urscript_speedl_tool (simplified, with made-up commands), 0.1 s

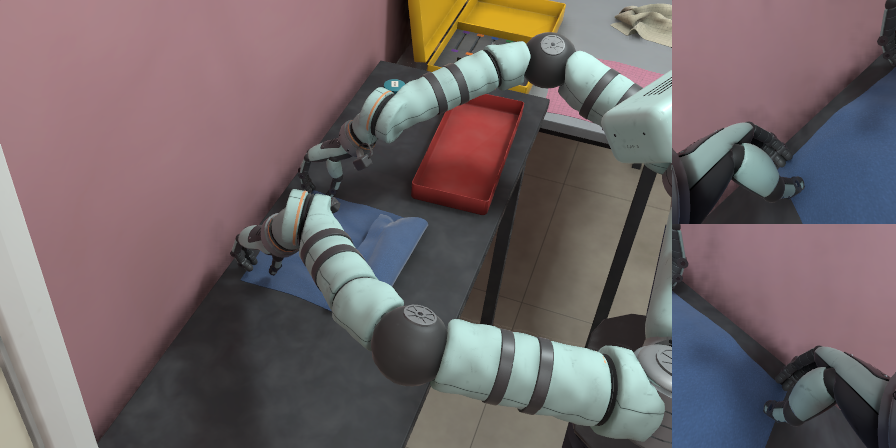R -20 956 1141, -8 99 -11, -90 -3 43, 25, tips 13 21 104, 18 58 105, 3 58 105. L -110 954 951, 3 99 14, 90 3 -43, 24, tips 13 -21 104, 18 -58 105, 3 -58 105. Base. Camera 978, 1 67 74, 100 -1 0

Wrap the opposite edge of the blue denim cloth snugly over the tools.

right: speedl(in_tool([0.000, -0.007, 0.022, 0.00, 0.00, 0.00]), a=5)
right: rq_move(175)
right: set_thumb([0.000, 0.000, 0.000])
right: set_index([0.000, 0.000, 0.000])
right: set_middle([0.000, 0.000, 0.000])
left: speedl(in_tool([-0.003, 0.010, 0.018, 0.00, 0.00, 0.00]), a=5)
left: rq_move(177)
left: set_thumb([0.000, 0.000, 0.000])
left: set_index([0.000, 0.000, 0.000])
left: set_middle([0.000, 0.000, 0.000])
set_base([0.000, 0.000, 0.00])
